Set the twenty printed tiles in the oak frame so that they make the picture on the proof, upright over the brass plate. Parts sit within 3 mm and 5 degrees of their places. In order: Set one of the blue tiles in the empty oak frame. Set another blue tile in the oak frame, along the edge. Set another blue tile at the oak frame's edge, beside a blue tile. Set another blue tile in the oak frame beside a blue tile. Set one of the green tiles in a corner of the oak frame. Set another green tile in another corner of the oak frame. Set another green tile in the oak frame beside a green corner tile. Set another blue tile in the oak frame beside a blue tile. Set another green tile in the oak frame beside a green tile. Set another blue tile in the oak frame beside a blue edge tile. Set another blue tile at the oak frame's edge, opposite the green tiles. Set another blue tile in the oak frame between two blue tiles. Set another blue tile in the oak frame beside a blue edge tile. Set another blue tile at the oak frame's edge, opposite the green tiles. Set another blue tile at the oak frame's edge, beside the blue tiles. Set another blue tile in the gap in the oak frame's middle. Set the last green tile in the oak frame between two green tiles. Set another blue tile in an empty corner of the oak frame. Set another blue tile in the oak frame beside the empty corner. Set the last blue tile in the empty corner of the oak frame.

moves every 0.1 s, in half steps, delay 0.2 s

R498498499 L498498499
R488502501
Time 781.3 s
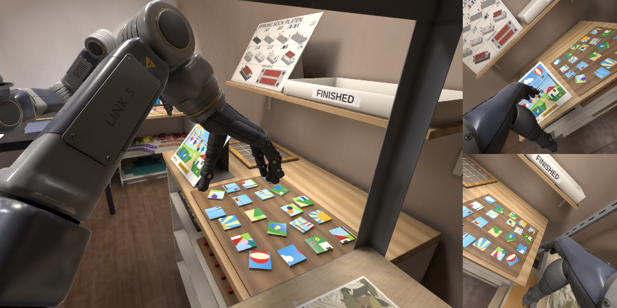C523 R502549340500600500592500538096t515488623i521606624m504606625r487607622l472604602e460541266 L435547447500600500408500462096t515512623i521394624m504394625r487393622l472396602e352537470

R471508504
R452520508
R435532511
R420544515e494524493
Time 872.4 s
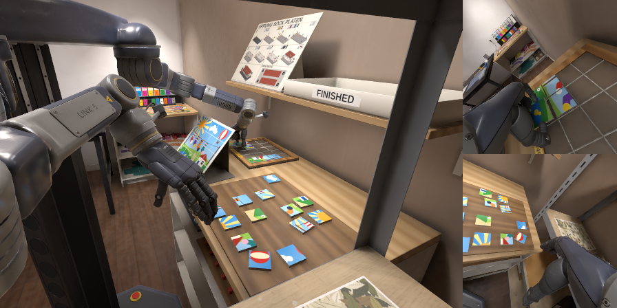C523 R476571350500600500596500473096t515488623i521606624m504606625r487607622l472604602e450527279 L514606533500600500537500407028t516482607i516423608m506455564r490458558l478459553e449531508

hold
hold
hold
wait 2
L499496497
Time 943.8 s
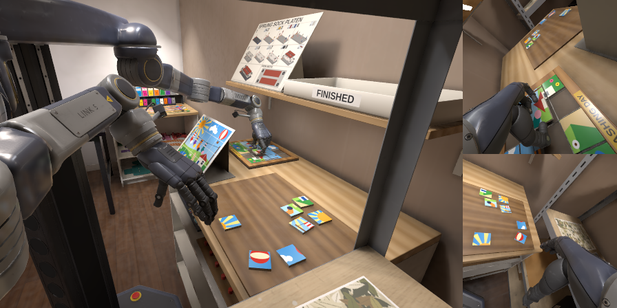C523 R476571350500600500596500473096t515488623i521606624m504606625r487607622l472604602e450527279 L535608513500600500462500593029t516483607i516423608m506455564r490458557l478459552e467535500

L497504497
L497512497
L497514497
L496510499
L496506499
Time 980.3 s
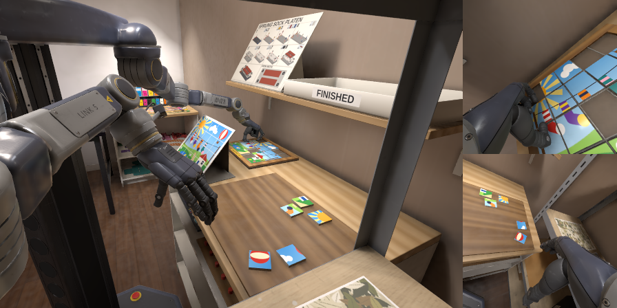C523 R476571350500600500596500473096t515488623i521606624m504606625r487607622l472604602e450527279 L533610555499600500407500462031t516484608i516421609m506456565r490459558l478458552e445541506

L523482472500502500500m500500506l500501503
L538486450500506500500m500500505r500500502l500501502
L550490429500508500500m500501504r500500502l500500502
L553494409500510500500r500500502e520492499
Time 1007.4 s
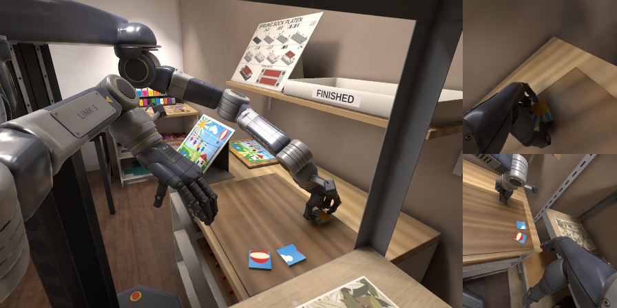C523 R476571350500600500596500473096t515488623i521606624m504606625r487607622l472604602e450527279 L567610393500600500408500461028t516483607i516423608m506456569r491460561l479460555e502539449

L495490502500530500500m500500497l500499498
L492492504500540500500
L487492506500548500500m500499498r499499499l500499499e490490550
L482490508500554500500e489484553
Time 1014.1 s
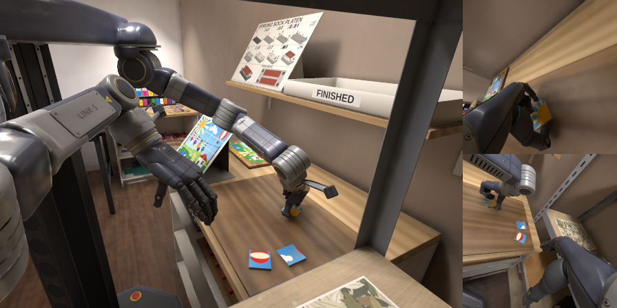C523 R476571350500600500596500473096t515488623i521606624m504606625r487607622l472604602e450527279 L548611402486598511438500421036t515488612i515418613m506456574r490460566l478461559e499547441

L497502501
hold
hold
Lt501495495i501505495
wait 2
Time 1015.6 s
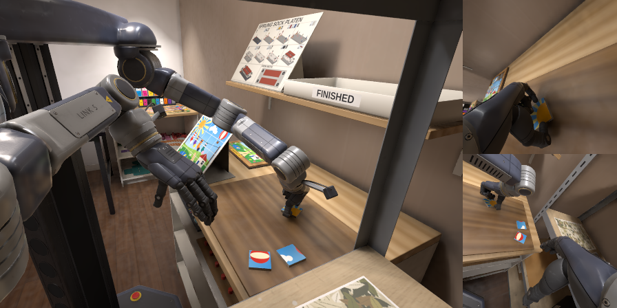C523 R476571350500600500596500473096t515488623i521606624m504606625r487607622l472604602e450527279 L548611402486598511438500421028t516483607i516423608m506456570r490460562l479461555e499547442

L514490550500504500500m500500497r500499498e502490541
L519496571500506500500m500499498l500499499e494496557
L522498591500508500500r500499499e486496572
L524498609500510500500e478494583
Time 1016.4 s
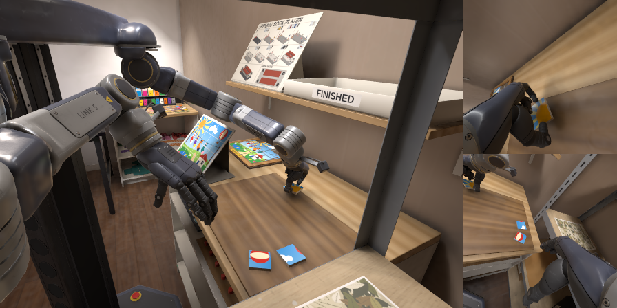C523 R476571350500600500596500473096t515488623i521606624m504606625r487607622l472604602e450527279 L556607430487598512431500427029t516483607i516423608m506455565r490459558l478459553e495544465

L510498617500512500500e454490568
L508498618501512498500e451490563
L503498618501510498500e451490557
L501496620501510498500e451488552
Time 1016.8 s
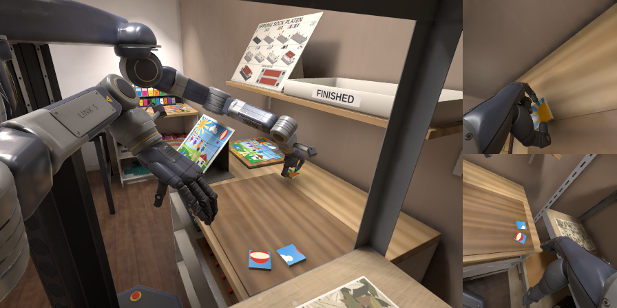C523 R476571350500600500596500473096t515488623i521606624m504606625r487607622l472604602e450527279 L560606457488598513425499434029t516483607i516423608m506455565r490459558l478459553e485542482

L496496620500512500500e451488546
L493498619500512500500e451488540
L491498618501512498500e453490534
L487498617500510500500e457490529
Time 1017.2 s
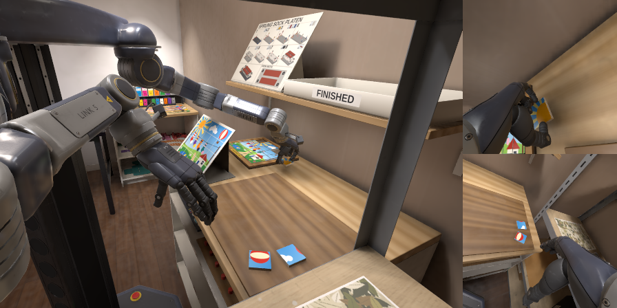C523 R476571350500600500596500473096t515488623i521606624m504606625r487607622l472604602e450528279 L560606484489598514420500440029t516483607i516423608m506455565r490459558l478459553e474539494

L483496617500510500500e461490526
L479496616501512498500e462492522
L474496616501512498500e468492518
L473496616500510500500e474494512
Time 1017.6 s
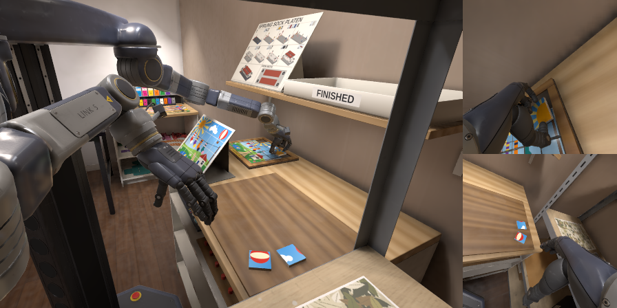C523 R476571350500600500596500473096t515488623i521606624m504606625r487607622l472604602e450528279 L558607510490598515415499447029t516483607i516423608m506455565r490459558l478459553e464537501

L469498614500510500500e483500506
L467498614501512498500e490498505
L466498605501512498500e498502499
L468496586503510499500
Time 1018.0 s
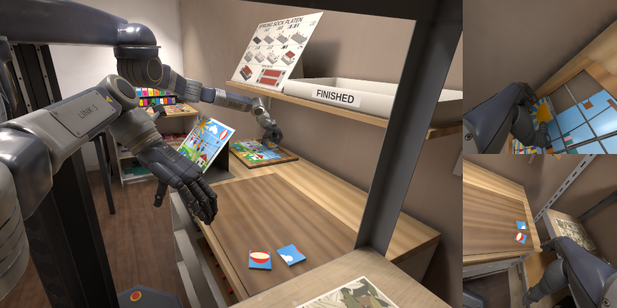C523 R476571350500600500596500473096t515488623i521606624m504606625r487607622l472604602e450528279 L553606537492599515411499455029t516483607i516423608m506455565r490459558l478459553e458536504

L475498561502508501500
L483498541
L490500522
L495504509
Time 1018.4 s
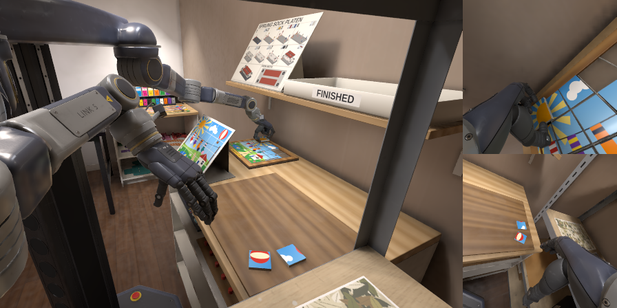C523 R476571350500600500596500473096t515488623i521606624m504606625r487607622l472604602e449527279 L546607556493599516408500461029t516483607i516423608m506455565r490459558l478459553e459537504

L496504499
hold
hold
L498498499
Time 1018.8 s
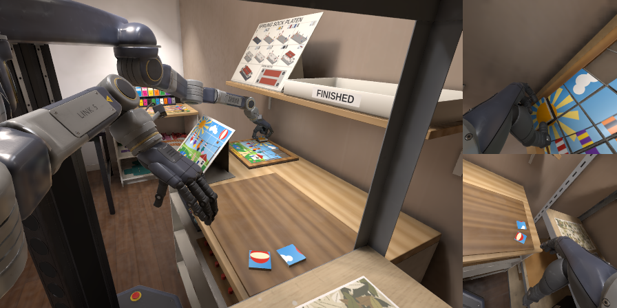C523 R476571350500600500596500473096t515488623i521606624m504606625r487607622l472604602e449527279 L545608560493598516408500462029t516483607i516423608m506455565r490459558l478459553e460537503

hold
hold
L497502497500502500500
L496508499
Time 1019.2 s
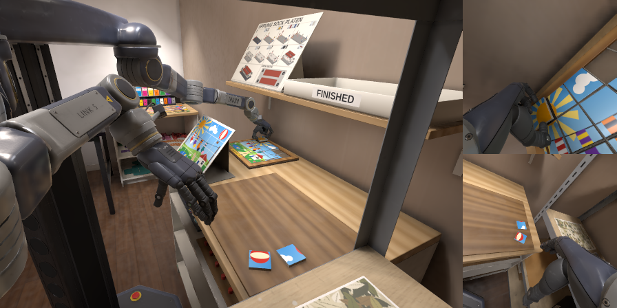C523 R476571350500600500596500473096t515488623i521606624m504606625r487607622l472604602e449527279 L545608560493598516408500462029t516483607i516423608m506455565r490459558l478459553e460537503

L498512499
L498510499
L498506499
L497504501
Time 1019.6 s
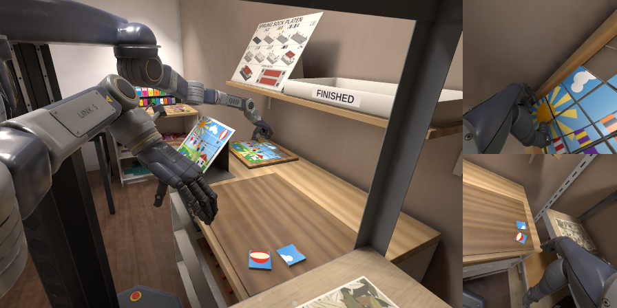C523 R476571350500600500596500473096t515488623i521606624m504606625r487607622l472604602e449527279 L545610560493598516407500462029t516483607i516423608m506455565r490459558l478459553e461538502

L500502500
L498500499
L498500499
hold
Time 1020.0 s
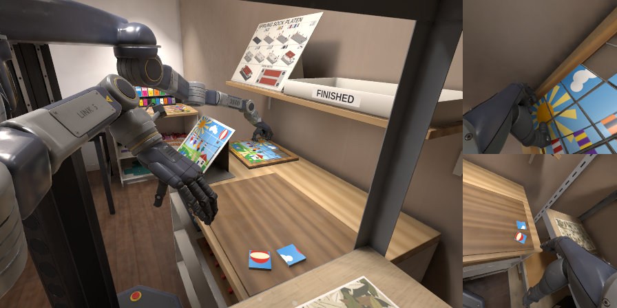C523 R476571350500600500596500473096t515488623i521606624m504606625r487607622l472604602e449527279 L545611560493598516407500462029t516483607i516423608m506455565r490459558l478459553e463539501

hold
Lt500497499i500503499r500499499
L498496499t500499500i500501500r500500499
L498494499t500501500i500499500r500501500
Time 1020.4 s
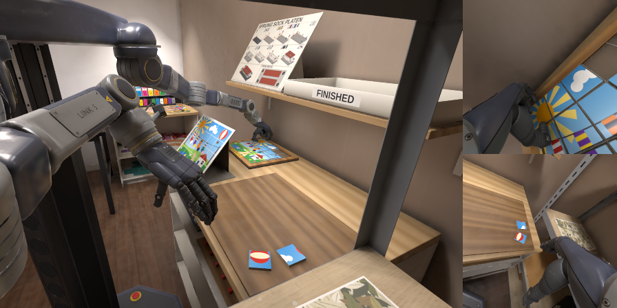C523 R476571350500600500596500473096t515488623i521606624m504606625r487607622l472604602e450527279 L545611560493598516407499463029t516483607i516423608m506455565r490458558l478459553e464539500

L498490499t500503501i500498502r500501501
L496484499t499505503i499496504r500500501
L498482495t499505505i499496505m500501504r500500503l500501502
L506482483m500501507r500500504l501503503
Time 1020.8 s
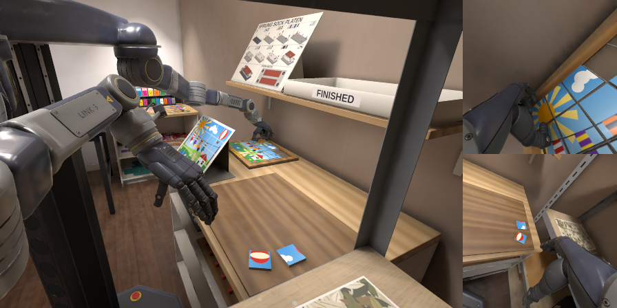C523 R476571350500600500596500473096t515488623i521606624m504606625r487607622l472604602e450527279 L546610560493598516407499462031t516485607i516421609m506455565r490459558l478459553e463539501

L514484467i500499501m500501507l501502503
L527488444498500499500m500500505l501501503
L536492424r500500502l500500502e501490503
L543496405498498499500t500499500l500500502e506488500
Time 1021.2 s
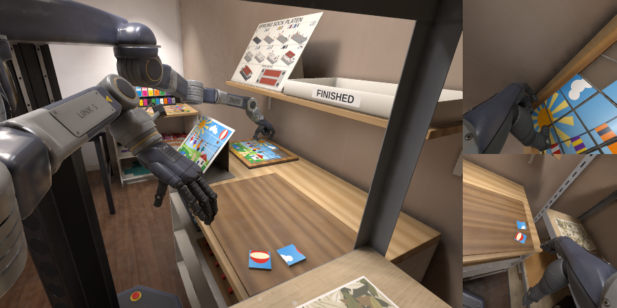C523 R476571350500600500596500473096t515488623i521606624m504606625r487607622l472604602e449527279 L548607555493598516407500462037t515489612i515418613m506457572r490459562l479461556e461537502

L547498394496498499500m500500501r500500502l500500502e517496494
L548500388r499500502e526498488
L545500384496500499500l500500502e528496487
L538498384e533498485
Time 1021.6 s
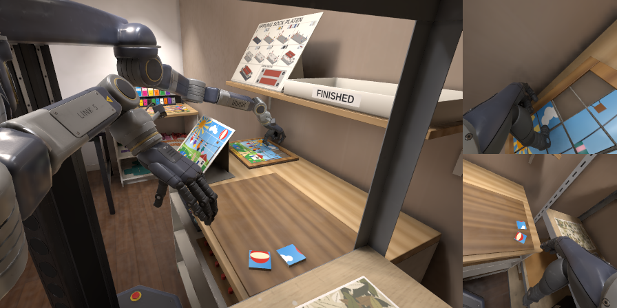C523 R476571350500600500596500473096t515488623i521606624m504606625r487607622l472604602e449528279 L559607534494599514408500462036t515488612i515418613m506457574r490459564l479461558e462536502

L534498385496498499500r500501501e533502480
L531498381e536504477
L527500380497498497500e537504475
L521498380e538506471
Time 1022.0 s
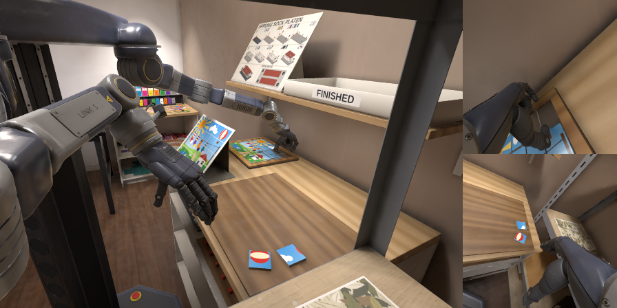C523 R476571350500600500596500473096t515488623i521606624m504606625r487607622l472604602e450527279 L567607508495599512408500461036t515488612i515418613m506457574r490460566l478461560e469535499

L516498380496500499500e540506468
L512498379e541508464
L508498379496500499500e542508462
L502498379496498499500e540508459
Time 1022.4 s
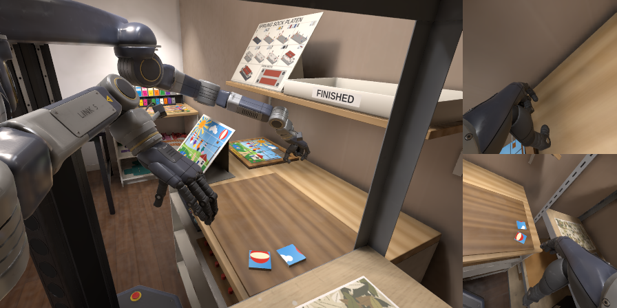C523 R476571350500600500596500473096t515488623i521606624m504606625r487607622l472604602e450527279 L572607482496599510408500461036t515488612i515418613m506457574r490460566l478461560e476536493

L497498380e540508455
L492498378498500499500e539508451
L487498378496500499500e536508449
L482498381e534510447
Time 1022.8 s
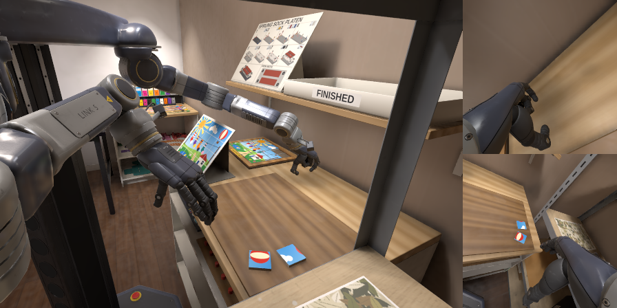C523 R476571350500600500596500473096t515488623i521606624m504606625r487607622l472604602e450528279 L573607455497600508408500460036t515488612i515418613m506457574r490460566l478461560e485538485

L476498380498498499500e534510442
L471498381496498499500e531508439
L469498382e528508436
L464498384498500499500e527508433
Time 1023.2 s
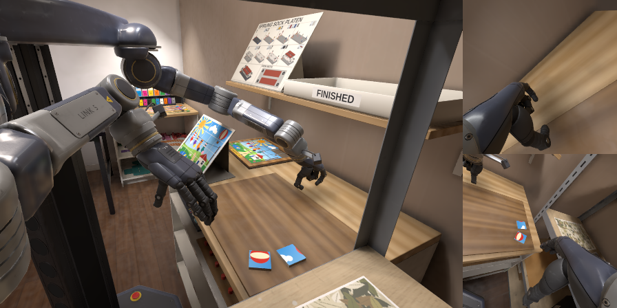C523 R476571350500600500596500473096t515488623i521606624m504606625r487607622l472604602e450528279 L569607428497600506409500459036t515488612i515418613m506457574r490460566l478461560e492540473

L458498387496500499500e523508432
L454496387e520504428
L451498388498500499500e516506423
L446498391498498499500e510508421
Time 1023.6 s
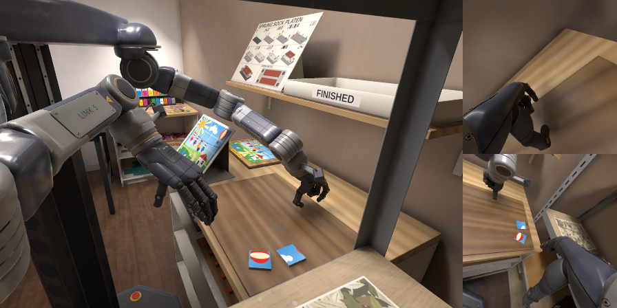C523 R476571350500600500596500473096t515488623i521606624m504606625r487607622l472604602e450528279 L561607402498600504409500459036t515488612i515418613m506457574r490460566l478461560e498542459

L443498394496498499500e506506419
L440498395e502504418
L438496401498500499500e498502418
L444496414498500499500e493502427
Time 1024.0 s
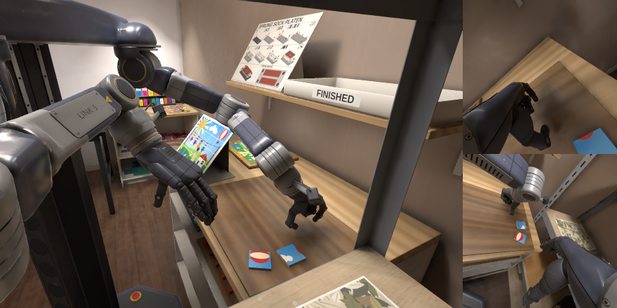C523 R476571350500600500596500473096t515488623i521606624m504606625r487607622l472604602e450527279 L549607377499600502409500458036t515488612i515418613m506457574r490460566l478461560e501543442

L453496432498500499500e490500439
L466498453498500499500e492500457
L478498473
L490500488
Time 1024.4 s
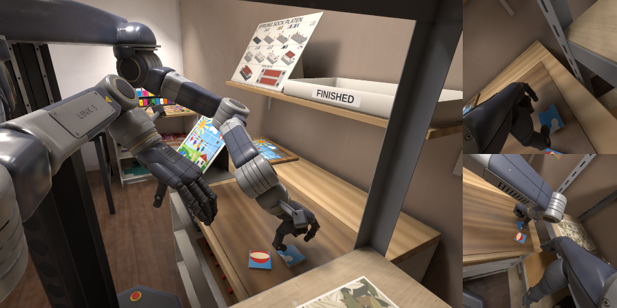C523 R476571350500600500596500473096t515488623i521606624m504606625r487607622l472604602e450527279 L538606359500600501409500458036t515488612i515418613m506457574r490460566l478461560e499544426

L496504499
L499504502
L499502502
hold
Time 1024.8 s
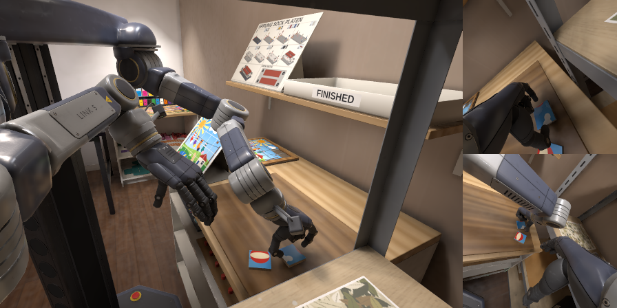C523 R476571350500600500596500473096t515488623i521606624m504606625r487607622l472604602e450527279 L536607357500600500409500458036t515488612i515418613m506457574r490460566l478461560e499544422

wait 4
L499498504
hold
hold
hold
